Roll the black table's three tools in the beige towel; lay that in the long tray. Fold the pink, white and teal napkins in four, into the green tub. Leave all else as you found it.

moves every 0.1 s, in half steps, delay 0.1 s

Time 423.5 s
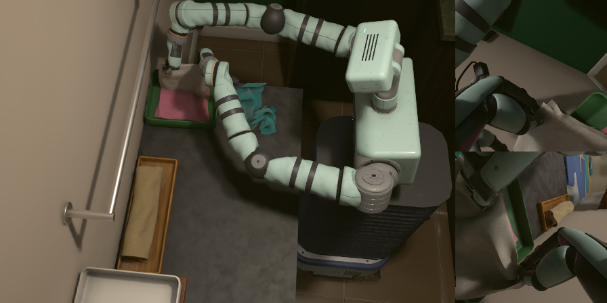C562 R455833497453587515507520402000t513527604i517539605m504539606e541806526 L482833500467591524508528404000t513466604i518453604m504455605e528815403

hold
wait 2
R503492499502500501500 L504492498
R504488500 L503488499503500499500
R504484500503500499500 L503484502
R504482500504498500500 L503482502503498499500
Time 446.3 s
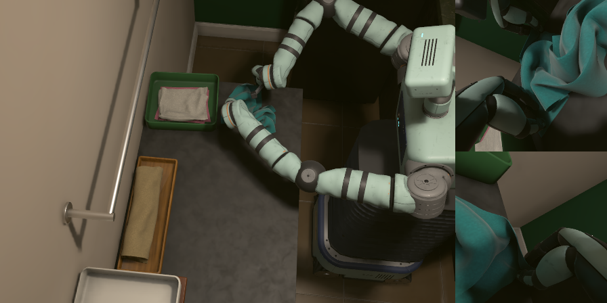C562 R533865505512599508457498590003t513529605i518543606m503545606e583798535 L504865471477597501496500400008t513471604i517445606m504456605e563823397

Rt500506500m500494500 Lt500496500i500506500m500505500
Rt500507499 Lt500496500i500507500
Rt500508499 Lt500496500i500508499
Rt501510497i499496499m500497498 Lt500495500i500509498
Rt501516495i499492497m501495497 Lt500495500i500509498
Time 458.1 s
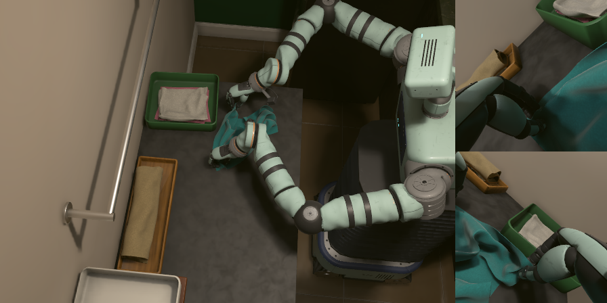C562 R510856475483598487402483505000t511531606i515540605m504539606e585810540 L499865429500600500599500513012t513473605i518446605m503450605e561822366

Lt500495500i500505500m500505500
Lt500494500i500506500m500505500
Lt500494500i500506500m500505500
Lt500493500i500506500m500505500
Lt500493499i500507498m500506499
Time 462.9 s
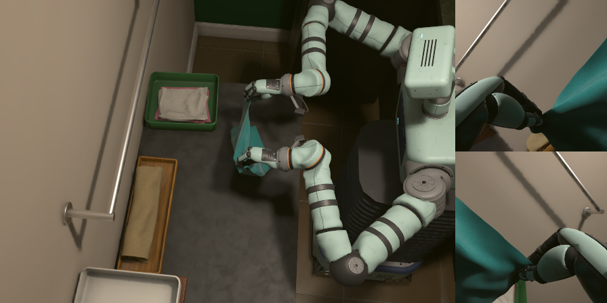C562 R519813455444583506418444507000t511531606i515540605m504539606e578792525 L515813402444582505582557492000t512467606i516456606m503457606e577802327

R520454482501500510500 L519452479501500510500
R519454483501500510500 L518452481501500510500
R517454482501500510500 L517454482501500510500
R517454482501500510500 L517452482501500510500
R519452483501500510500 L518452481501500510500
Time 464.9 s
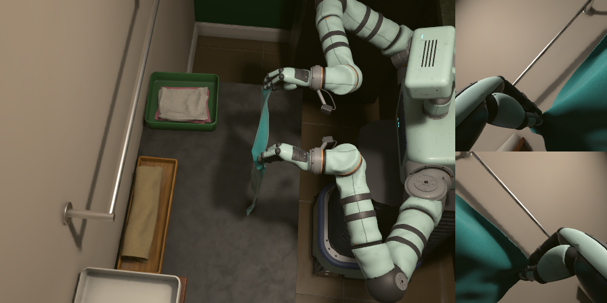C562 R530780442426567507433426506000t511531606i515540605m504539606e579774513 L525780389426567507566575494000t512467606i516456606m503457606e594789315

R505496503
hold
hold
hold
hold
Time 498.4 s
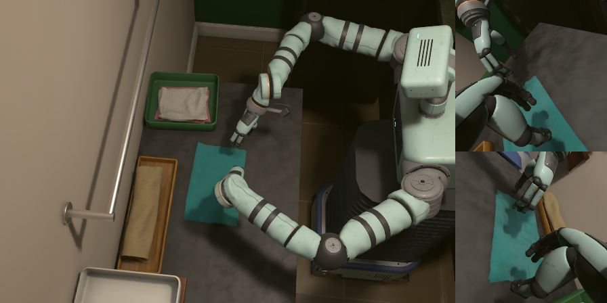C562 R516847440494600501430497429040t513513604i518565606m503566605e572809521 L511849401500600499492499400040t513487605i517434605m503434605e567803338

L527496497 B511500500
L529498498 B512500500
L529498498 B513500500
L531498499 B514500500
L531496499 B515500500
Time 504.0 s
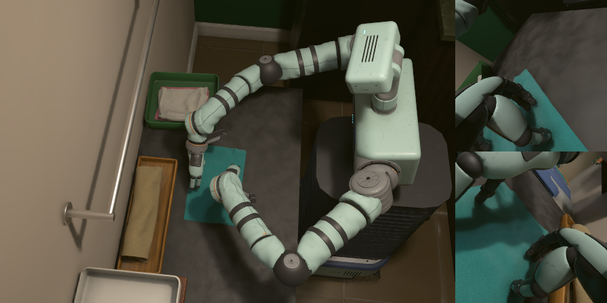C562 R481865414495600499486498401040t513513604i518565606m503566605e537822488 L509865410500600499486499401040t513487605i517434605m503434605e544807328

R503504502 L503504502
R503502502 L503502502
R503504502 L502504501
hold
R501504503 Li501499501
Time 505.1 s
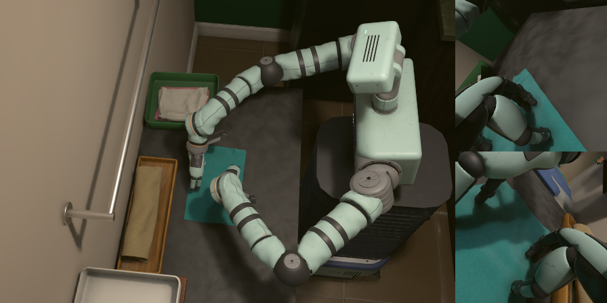C562 R481866413494600499486498401038t512513604i517564606m503563605e537823488 L509865410500600500487500401036t513485605i518436606m503436605e544808328

Rt501504500i500494500m500495500 Lt500495500m500505500
Rt501504500i500494500m500495500 Lt500495500i500507500m500505500
Rt501504500i500494500m500495500 Lt500495500i500508500m500505500
Rt501504500i500493500m500495500 Lt500495500i500508499m500505500
Rt500505500i500493499m500495500 Lt500495500i500508499m500505500
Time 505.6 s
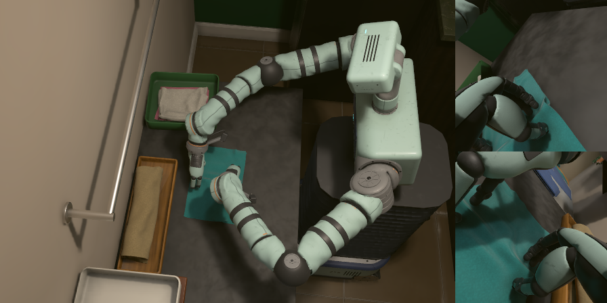C562 R481865413494600499486498401027t512517604i517557606m503556605e537823488 L509865410500600500487500401022t513478605i518442606m503444605e544808329

Ri500492499m500495500 Lt500495500i500508499m500505500
Rt500505500i500493499m500495500 Lt500494500m500505500
Ri500495500m500495500 Lt500494500i500505500m500505500
Rt501506500i500495500m500495500 Lt500493499i500505500m500505500
Rt501506500i500494500m500495500 Lt500493499i500505500m500505500
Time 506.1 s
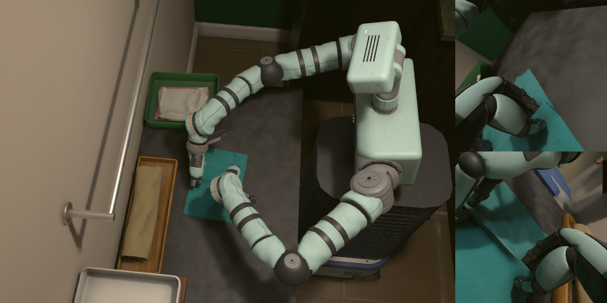C562 R481865414494600499486498401016t512520605i517548605m504548605e537823488 L509865410500600499487499401008t513472605i518452605m503451605e544808329

Rt501504500i500493499m500495500 Lt500498499i500506499m500506499
Rt500501500i500492498m500494500 Li500507499m500506500
Ri500493498m500494500 Li500507498m500506499
Rt500505499i500498499m500499499 Lm500502499
Rt501512497i499495498m500498498 Lt501491498m501502499
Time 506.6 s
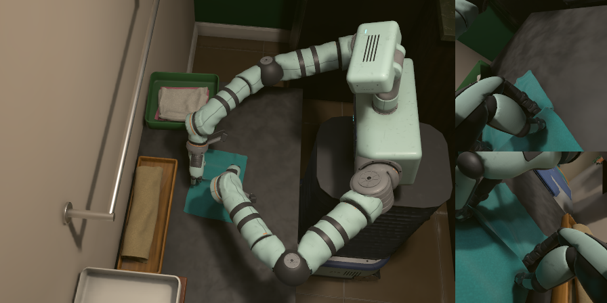C562 R481865414495600499486498401005t513523605i518540605m503541606e537823488 L509865410500600499487499401002t512473605i518458605m503458606e544808329

Rt501518495i499491496m500497497 Lt501485495i499506497m501503498
Rt502518495i499492496m500496498 Lt502480493i498509496m501505497
Ri499492496
Rt502518494i498491496m501495498 Li499510496
hold
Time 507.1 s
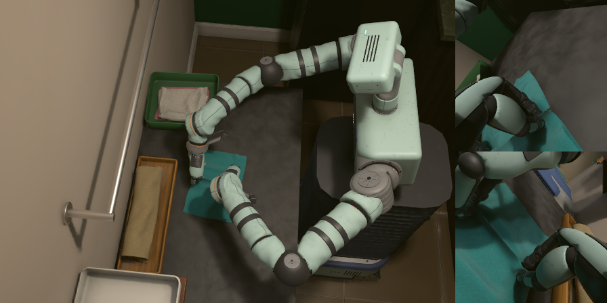C562 R481866413494600499486498401000t512526604i517538604m503539605e537823488 L509865410500600499487499401000t512470605i516458605m504459604e544808329

R501504503
Rt502519494
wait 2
R501494503499502502500m500494497 L503496502503504499500
R502484501499506502500 L501486503504506500500
R501472498498508503500 L501472503506508501500
R502460501496508502500t502519494 L503460502506508501500
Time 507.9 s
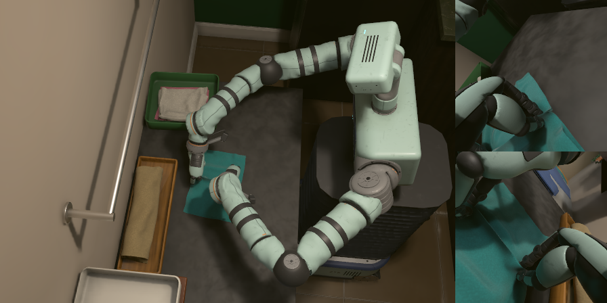C562 R481864413494600499484498401000t512527604i520537604m503539605e536822489 L509864410500600501484501401000t512469605i517459605m504459604e544808328

R503456502498504503500 L505456503505504503500
R504456500500500504500 L502458504502500504500
R503458499501498505500m502493497 L501460503501498503500e499480502
R502460501501498505500t502519493e496474500 L501460503501496503500e502476501
R502458501501498505500 L502458504501496505500
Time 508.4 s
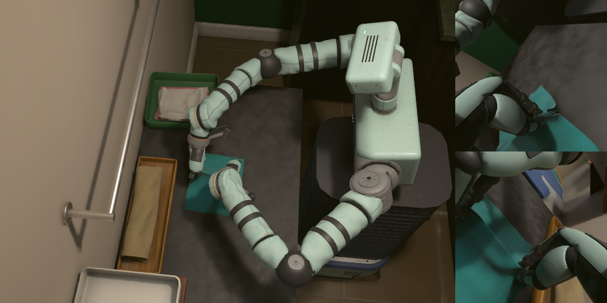C562 R481854413490599498481497402000t512527605i520537604m503539605e535817491 L509854410497600504481504402000t512469604i517459605m504459604e545804327

R502456501500498507500 L502458504
R503458502500496507500 L502458504500498504500
R502460504500496507500 L501458505501496505500
R500460504500498507500 L499460506501496505500
R498460503501498510500 L498460508501496505500
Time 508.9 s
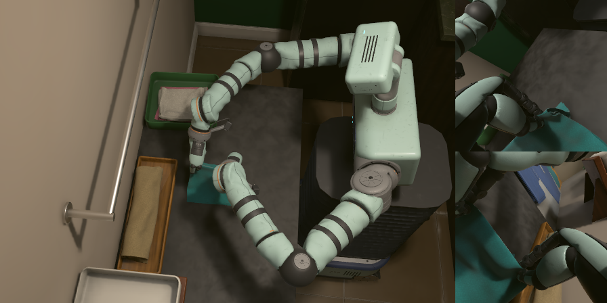C562 R480843413483599499484496401000t512527605i520537604m505539606e535811492 L509843411492600505484504401000t512469604i517459605m504459604e547798326

R498458503501496510500 L498460508501496505500
R497460505501496510500 L496460507499496506500
R497464505502498508500 L496464507499496506500
R497468505500498507500 L498468508501498505500
R500476504500498504500 L499476506
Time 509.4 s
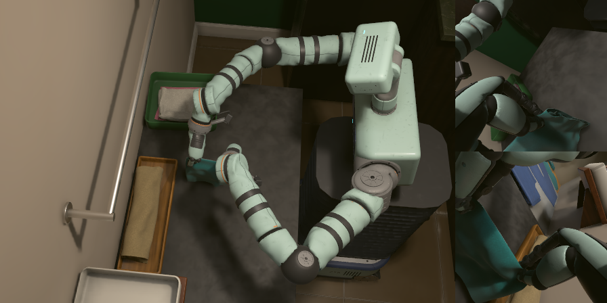C562 R478833413475597500487497401000t512527605i520537604m505539606e535805493 L507833413487599505488503401000t512469604i517459605m504459604e547794327

R501484503500498504500 L499482506501498503500
R501490503
hold
hold
hold
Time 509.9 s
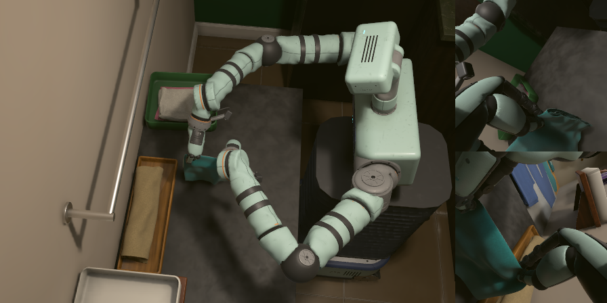C562 R478829414472596499489496401000t512527605i520537604m505539606e535804493 L506829413485599505489504401000t512469604i517459605m504459604e547792327

hold
hold
hold
hold
hold
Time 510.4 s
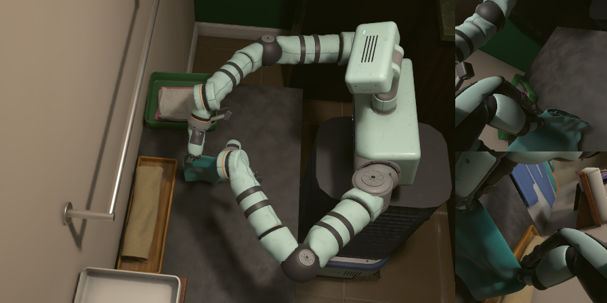C562 R478829414472596500489496401000t512527605i520537604m505539606e535804493 L506829413485599505489504401000t512469604i517459605m504459604e547792327

hold
hold
hold
hold
hold
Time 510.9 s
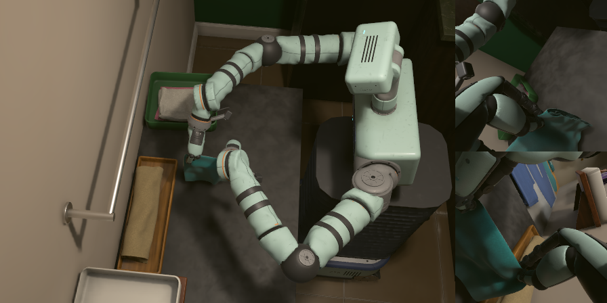C562 R478829414472596500489496401000t512527605i520537604m505539606e535804493 L506829413485599505489504401000t512469604i517459605m504459604e547792327

hold
hold
R501494514 L500492512
R498488527 L496488526
R492486537501498503500 L493486540499498502500
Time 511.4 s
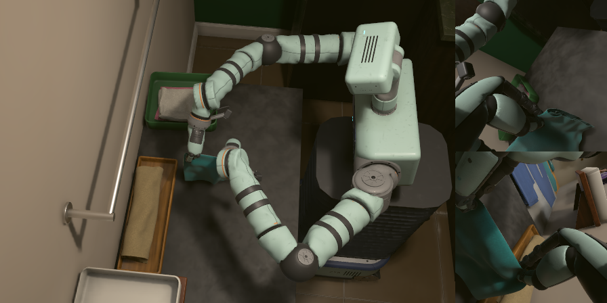C562 R477829415472596500488496401000t512527605i520537604m505539606e534804494 L506829415485599506489504401000t512469604i517459605m504459604e546792328

R488484544 L489484547500498504500
R486484547501500503500 L486484547e471494538
R484488546501500503500 L484486546501498503500e472494539
R480492546500498504500 L480492546501498505500e472500539
R477494542500498504500 L476496544501498505500e473500542
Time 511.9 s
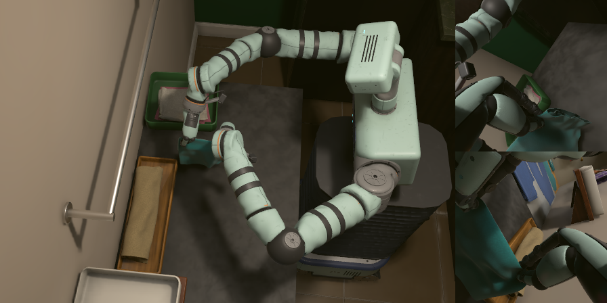C562 R473826427470595500490496401000t512527605i520537604m505539606e535803501 L501826427482598505490503401000t512469604i517459605m504459604e539791337

R471500538501498505500 L471498541500498504500
R466500534500498507500 L467498536501498505500
R466504531500498507500 L465504533501498505500
R464504530502498508500 L464506530501496505500
R466508531502498508500 L464506530500496507500
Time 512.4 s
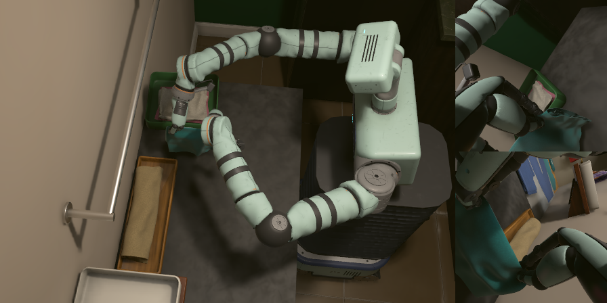C562 R463827437465594499492496400000t512527605i520537604m505539606e535804502 L491827437479598505492503400000t512469604i517459605m504459604e533791348

R467508532500498507500 L466508534500498507500
R474508536500500507500 L472508539501498505500
R480508542500500507500 L479508543501498505500
R487508546500500507500 L485508545500498507500
R491510548501500505500 L489510547
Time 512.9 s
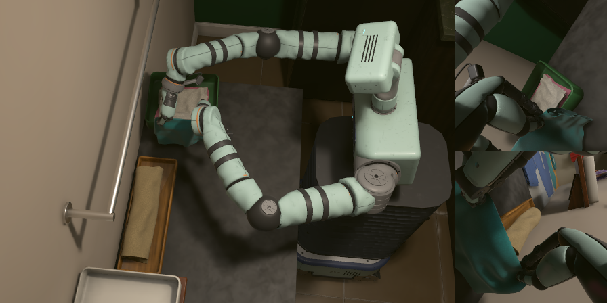C562 R454830446459591499494496400000t512527605i520537604m505539606e535806501 L483830447475597505494504400000t512469604i517459605m504459604e528794359

R494510550 L495510548501500505500
R499512548501500503500 L498512550501500505500
R504514549500500504500 L501514549
R504514549e508512535 L502514548500498504500
R505514547497500501500 L505516547e495504544
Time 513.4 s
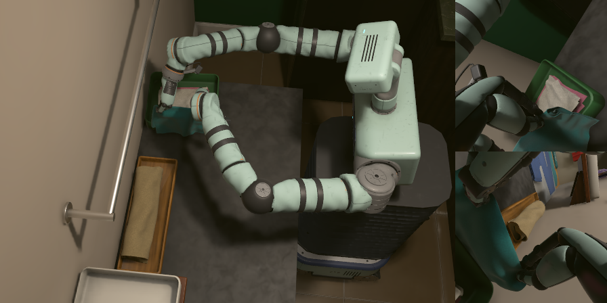C562 R453834460456590499494496400000t512527605i520537604m505539606e536810510 L481834461471596505494503400000t512469604i517459605m504459604e525796371

R507516548 L506518545499500502500
R507518548 L506518545499500502500
R506520545498500499500 L506518545498500503500
R505522542497500501500 L505520542498500503500
R505520542497500501500 L505522542497500501500
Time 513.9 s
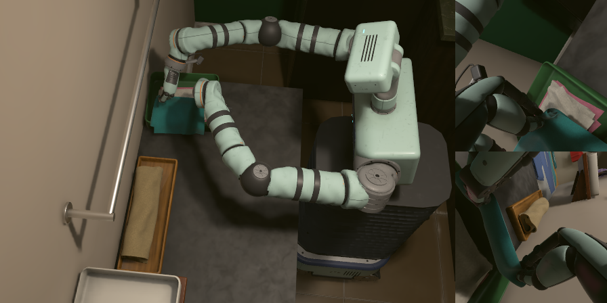C562 R453840473456590497494494400000t512527605i520537604m505539606e539814520 L481840474470595503494501400000t512469604i517459605m504459604e524798383

R506520538497500501500 L506520538497500501500
R506518534497500501500 L504518533497500501500
R505512524498500499500 L505514524
R504508514498500499500 L505508515499500502500
R504502505 L504502505
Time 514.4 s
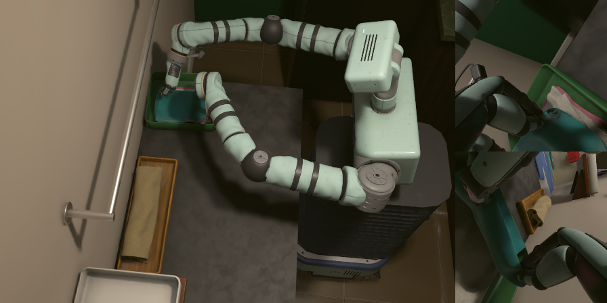C562 R453845482456590495494491401000t512527605i520537604m505539606e541819526 L482845483470595500494498400000t512469604i517459605m504459604e525801395

hold
hold
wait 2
R502496497 L502496497
R503496495 L501496494
hold
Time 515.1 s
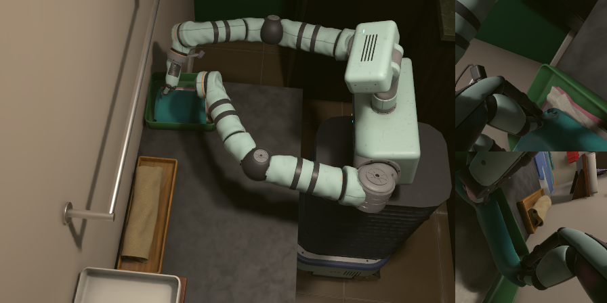C562 R453846483456590495494491401000t512527605i520537604m505539606e541819526 L482846484469595500494498400000t512469604i517458605m504459604e525801396

hold
hold
R503502502 L503500502
R505508507499500502500 L504506509
R504512514497500501500 L504512514497500501500
R503514518496500500500 L504516516
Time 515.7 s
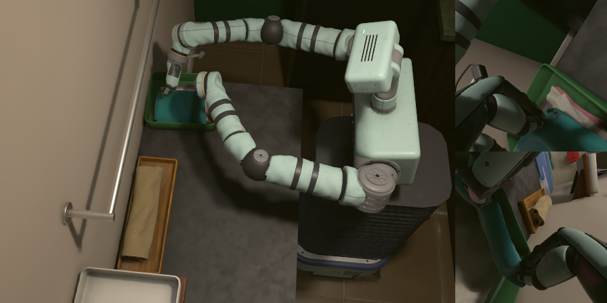C562 R454847483456589494494491401000t512527605i520537604m505539606e542820526 L482847484469595500494498400000t512469604i517458605m504459604e526802397

R503516518 L504518516497500501500
R504518516497500501500 L504518516496500500500
R504518516497500501500 L504518516495500501500
R506518517496500500500 L504518516
R504518516495500501500 L504518516496498502500
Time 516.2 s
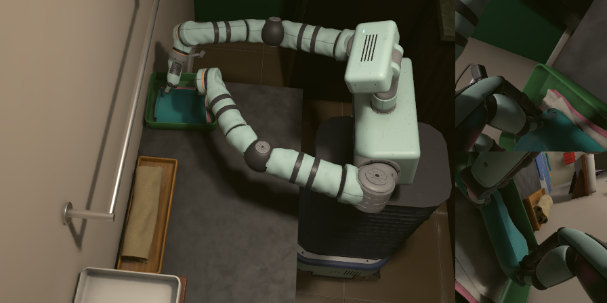C562 R454852488456589491494487401000t512527605i520537604m505539606e543824528 L482852490469595496493494400000t512469604i517458605m504459604e528805405

R504516516 L505518515496498500500
R504516514 L505516512497500501500
R503514511500500500500 L504514509
R504510505 L503508506
R505504503 L504504505
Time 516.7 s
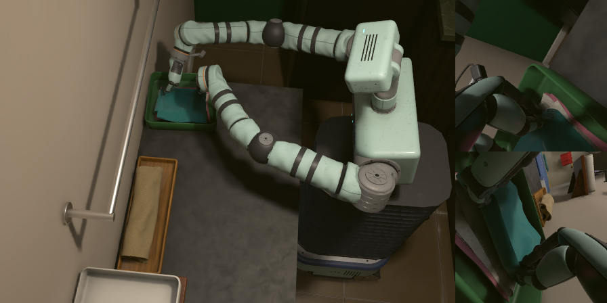C562 R454858493455589489494484401000t512527605i520537604m505540606e544827529 L482858494469595493494491401000t512469604i517458605m504459604e531808412

R503500502 L504500500
hold
hold
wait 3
R504494498t502519494m499493496 L504494498t502484494i499510496m500504498
R504492498t502511496i498499499m499501498 L504492498t502491496i500502498m499498499
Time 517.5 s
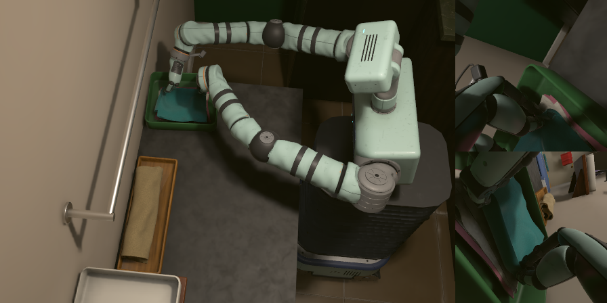C562 R454859494455589489494484401000t512527605i520537604m505540606e545827529 L482859495469595493494491401000t512469604i518458605m504459604e531809413

R504492498t501501499i498511502m499513501 L505492496503500499500t501503499i500491500m499489501
R504492498502500501500t501494500i500518502m500516500 L505492496t501509500i500485501m500489500
R504492498t501492500i499520501 L503492495t501510501i500484500m500487501
R504490498t500493500i499515500m500508499 L502490497i500489500
R504490498t500497500i499507499 L504490498502500501500t500503500i500496499
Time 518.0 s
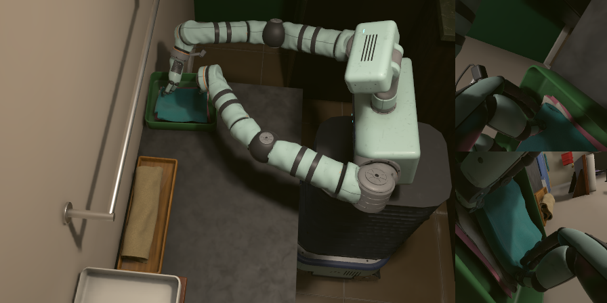C562 R454858494455589489494485401016t513524604i519551606m503554606e545827529 L482858495469595494494492400016t513475604i518447606m504448605e531809413

R504492498503500499500 L505492496
Ri500499499
Ri500499500
hold
hold
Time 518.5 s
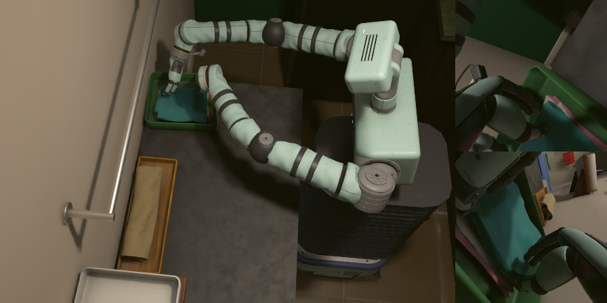C562 R454857494456589490494486401024t513521604i518557605m503557605e544826529 L482857495469595495494493400023t513478604i518443605m503443605e531808412

R504478498 L503478495503500499500
R503460495504500500500 L503460495504500500500e499480495
R505452491 L506454494504500500500
R509454493504500500500 L507452492504500500500
R507454495504500500500 L509454493505500499500
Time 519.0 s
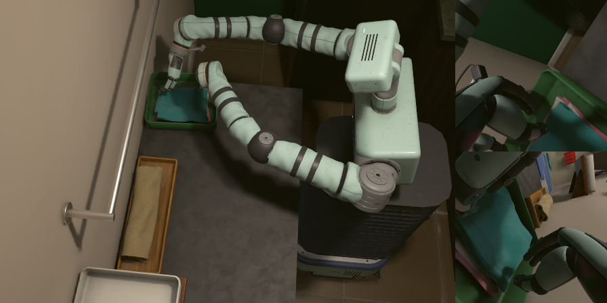C562 R454850493456589492494488401024t513521604i518557605m503557605e544823530 L482850495469595498494496400023t513478604i518443605m503443605e530804410

R507458495504500500500 L507458492
R506472494503500499500 L506474494503500499500
R505488496
hold
L504496498
R504496500t500497500i500503500m500503500 L505494496t500504500i500497500m500497500
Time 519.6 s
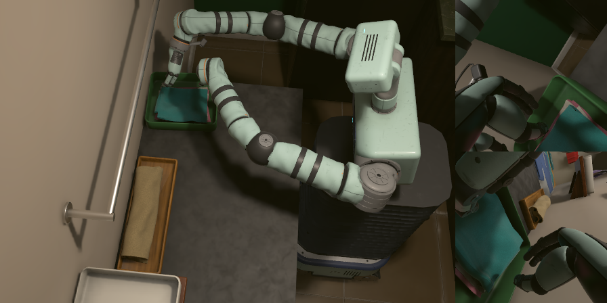C562 R455843493456590495494491401024t513521604i518557605m503557605e544819531 L483843494469595500494498400023t513478604i518443605m503443605e529800407

R509486505501504498500t500492500i500509500m500509500 L509488484501498498500t500509500i500491500m500491500
R515476511500508496500t500487500i500514500m500514500 L516480472504496498500t500514500i500486500m500486500
R522468518500512493500t500483500i500517500m500517500e512482523 L522470459505492496500t500517500i500483500m500483500
R529464522498516492500t500481500i500518500m500518500e516478532 L528466449506490494500t500519500i500482500m500482500
R532462524498516492500t500484500m500515500 L532468445507488492500t500516500i500487501m500485500
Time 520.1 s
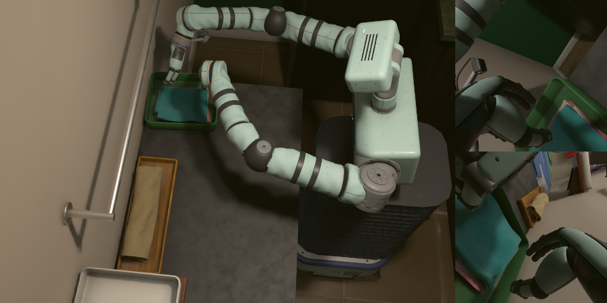C562 R457839496458591497488491401049t513509605i518570606m503570605e546816535 L486840489471596501498500400049t513491604i518429605m503430605e527797399

R537468524497516489500i500508500 L532472442507488492500e495470430
R540478523494522490500i500505500 L532480442507486492500i500497500
R542486520492524493500 L532490442507484492500
R544488519491526495500 L533492443507482495500
R548490517490526494500 L533494443506482497500
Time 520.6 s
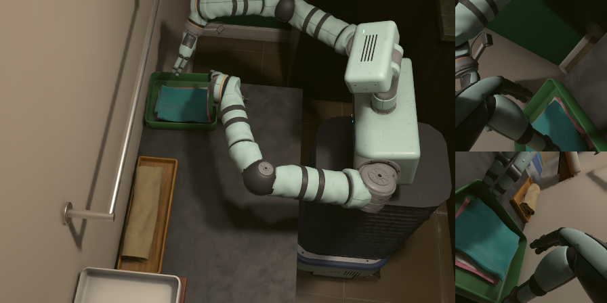C562 R467833503465594501468489406080t513493604i518586605m503585605e554813547 L494834474476597505511508401079t513507604i518415606m503415605e526789378

R554492515490526494500 L535494444507482495500
R556492515490528494500 L533496443506480494500
R557492513490528494500 L532496445506480494500
R559494514490526494500 L532496445507482495500
R564494514490526494500 L532496445507482495500
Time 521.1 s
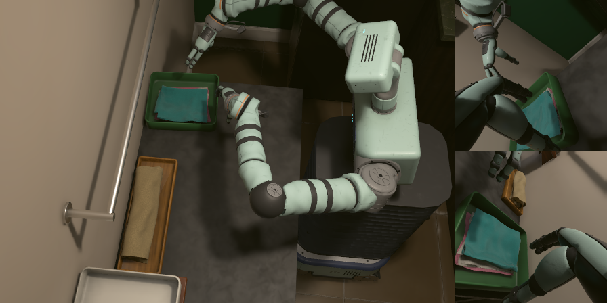C562 R482831507470595501444483419079t513493604i518585606m503585605e569810560 L503833459478597507529514405080t513507604i518415606m503415605e530784362

R566494511490526494500 L534496446506480497500
R568496507491526495500 L533496448506482497500
R568496507492524493500 L532498449505484496500
R560496505492522493500 L528498456505484496500
R551496504493518496500 L523498465504486498500
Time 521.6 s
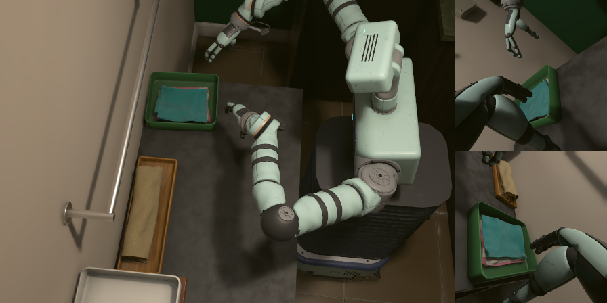C562 R500831511475597499425479437079t513493604i518585606m503585605e587802568 L512833445479597511545519413080t513507604i518415606m503415605e536783347

R540498503495512497500 L516498472504492498500
R528498500498508496500 L511498481502494497500
R514496499499504497500 L506498490
L505498496
hold
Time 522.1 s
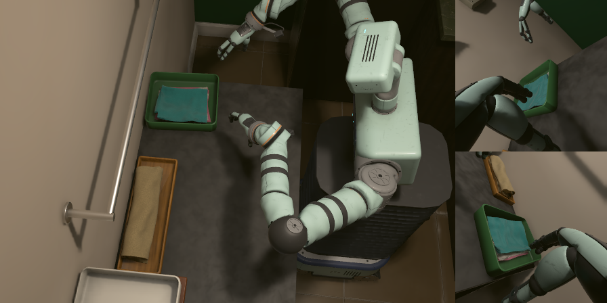C562 R509831512477597498418479447079t513493604i518585606m503585605e596796570 L515833439480597512553521418080t513507604i518415606m503415605e539783341

hold
hold
hold
hold
hold
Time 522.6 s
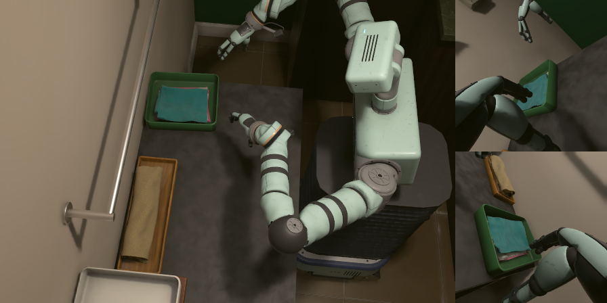C562 R509831512477597498418479447079t513493604i518585606m503585605e596796570 L515833439481597512553520417080t513507604i518415606m503415605e539783341

hold
hold
hold
hold
hold
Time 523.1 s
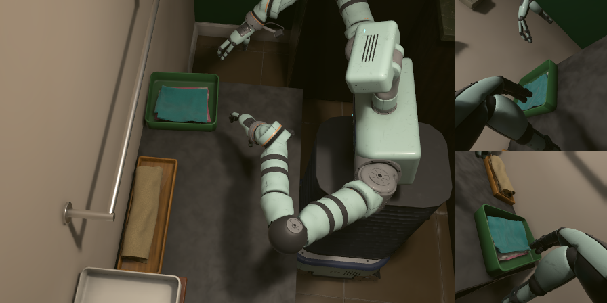C562 R509831512477597498418480447079t513493604i518585606m503585605e596796570 L515833439481597512553520417080t513507604i518415606m503415605e539783341

done
